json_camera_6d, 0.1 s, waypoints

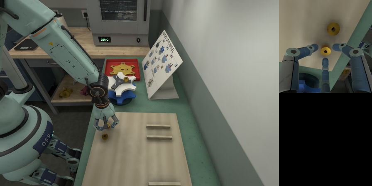R -160 153 690, -4 72 69, -97 -20 15, 42, tips 0 -29 146, 25 14 147, -25 14 147. Base. Camera 631, 3 -72 -70
{"arm": {"position": [-0.160, 0.153, 0.690], "rotation": [-0.245, 0.666, -0.705, -0.969, -0.197, 0.151], "gripper": 0.042, "thumb": [0.000, -0.029, 0.146], "index": [0.025, 0.014, 0.147], "middle": [-0.025, 0.014, 0.147]}, "base": [0.000, 0.000, 0.000]}

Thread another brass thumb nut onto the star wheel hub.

{"arm": {"position": [-0.161, 0.158, 0.696], "rotation": [-0.246, 0.666, -0.704, -0.969, -0.196, 0.153], "gripper": 0.042, "thumb": [0.000, -0.029, 0.146], "index": [0.024, 0.014, 0.147], "middle": [-0.025, 0.014, 0.147]}, "base": [0.000, 0.000, 0.000]}
